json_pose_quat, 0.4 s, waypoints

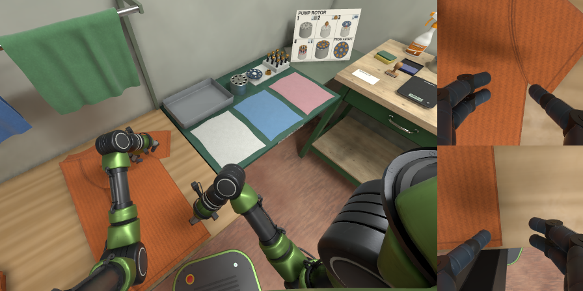R 303 -28 889, 12 6 -99, 40 -91 -1, 46, tips 0 -32 146, 12 31 147, -12 31 147. L 611 163 887, 28 12 -95, 41 -91 0, 45, tips 0 32 146, 12 -31 146, -12 -31 147. Base. Head -15 55. Camera 103 -22 1583, 55 -15 -82, -26 -97 0
{"right": {"position": [0.303, -0.028, 0.889], "rotation": [0.017, -0.976, -0.206, -0.066], "gripper": 0.046, "thumb": [0.000, -0.032, 0.146], "index": [0.012, 0.031, 0.147], "middle": [-0.012, 0.031, 0.147]}, "left": {"position": [0.611, 0.163, 0.887], "rotation": [0.032, -0.966, -0.205, -0.153], "gripper": 0.045, "thumb": [0.000, 0.032, 0.146], "index": [0.012, -0.031, 0.146], "middle": [-0.012, -0.031, 0.147]}, "base": [0.000, 0.000, 0.000], "head": [-0.261, 0.959]}

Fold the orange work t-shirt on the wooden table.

{"right": {"position": [0.303, -0.027, 0.889], "rotation": [0.015, -0.976, -0.206, -0.065]}, "left": {"position": [0.611, 0.165, 0.887], "rotation": [0.030, -0.966, -0.205, -0.153], "gripper": 0.046}, "base": [0.000, -0.006, -0.024]}
